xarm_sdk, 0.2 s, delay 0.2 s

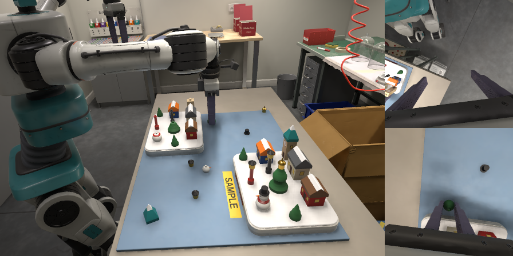R 524 -205 31, 0 0 -100, -54 -84 0, 31. L 373 235 264, 0 0 -100, 0 100 0, 128. Base. Camera 42 -856 473, 45 74 -51, 83 -55 -6
right.set_servo_cartesian([524.4, -205.3, 31.3, 179.9, 0.0, -32.7])
right.set_gripper_position(203)
left.set_servo_cartesian([373.2, 234.7, 263.5, -180.0, 0.0, 180.0])
left.set_gripper_position(850)
base.move(0.0, 0.0, 0.0)

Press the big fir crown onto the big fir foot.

right.set_servo_cartesian([502.3, -203.9, 112.1, 180.0, 0.0, -32.8])
right.set_gripper_position(0)
left.set_servo_cartesian([373.0, 234.8, 263.6, -180.0, 0.0, 180.0])
base.move(-0.1, 0.0, 0.0)
